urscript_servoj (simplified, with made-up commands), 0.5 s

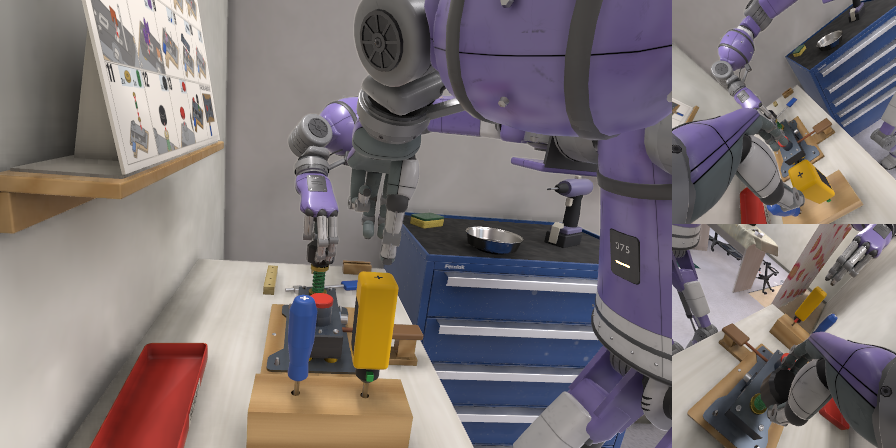R joints 115 61 -104 95 126 -62 -74, 459 -214 156, 0 0 -100, -9 100 0, 44, tips 15 17 124, 24 77 125, 6 76 125, -10 41 60. L joints 119 49 -89 109 118 -64 -40, 429 74 272, 0 0 -100, 8 100 0, 66, tips 15 -6 124, 24 -87 125, 6 -87 125, -10 -40 66. Torso joints 454. Base. Camera 552 501 403, -16 -95 -26, -99 14 9
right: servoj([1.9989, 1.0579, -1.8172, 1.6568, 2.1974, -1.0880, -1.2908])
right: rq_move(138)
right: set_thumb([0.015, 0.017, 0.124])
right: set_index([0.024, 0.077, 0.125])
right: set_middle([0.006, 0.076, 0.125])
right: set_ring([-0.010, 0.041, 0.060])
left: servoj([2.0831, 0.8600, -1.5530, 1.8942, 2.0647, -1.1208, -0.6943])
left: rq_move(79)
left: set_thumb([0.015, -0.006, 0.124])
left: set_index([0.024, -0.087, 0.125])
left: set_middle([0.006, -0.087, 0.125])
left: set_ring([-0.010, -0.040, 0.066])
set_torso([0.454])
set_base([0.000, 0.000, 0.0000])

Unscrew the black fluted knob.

right: servoj([1.9464, 0.9000, -1.7457, 1.4632, 2.2306, -1.4194, -1.7043])
right: rq_move(129)
right: set_thumb([0.015, 0.016, 0.124])
right: set_index([0.024, 0.079, 0.125])
right: set_middle([0.006, 0.078, 0.125])
left: servoj([2.0824, 0.8600, -1.5528, 1.8934, 2.0656, -1.1209, -0.6954])
left: rq_move(78)
left: set_index([0.024, -0.088, 0.125])
left: set_middle([0.006, -0.088, 0.125])
left: set_ring([-0.010, -0.040, 0.067])
set_base([0.000, 0.000, -0.0001])
